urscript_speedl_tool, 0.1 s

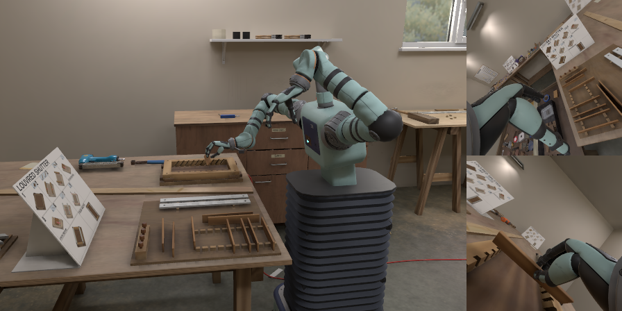R -121 545 1880, -65 75 -13, -75 -65 -4, 1, tips 13 31 104, 21 45 105, 5 46 105. L 149 240 1201, 0 100 0, 88 -1 47, 81, tips 13 10 103, 18 -89 104, 3 -90 105. Base. Camera 1441, 0 28 96, 100 0 0

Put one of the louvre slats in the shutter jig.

speedl(in_tool([-0.002, -0.010, 0.004, 0.00, 0.00, 0.00]), a=5) # right
rq_move(255) # right
set_thumb([0.000, 0.000, 0.000]) # right
set_index([0.000, 0.000, 0.000]) # right
set_middle([0.000, 0.000, 0.000]) # right
speedl(in_tool([0.000, 0.000, 0.000, 0.00, 0.00, 0.00]), a=5) # left
rq_move(0) # left
set_thumb([0.000, 0.000, 0.000]) # left
set_index([0.000, 0.000, 0.000]) # left
set_middle([0.000, 0.000, 0.000]) # left
set_base([0.000, 0.000, 0.00])
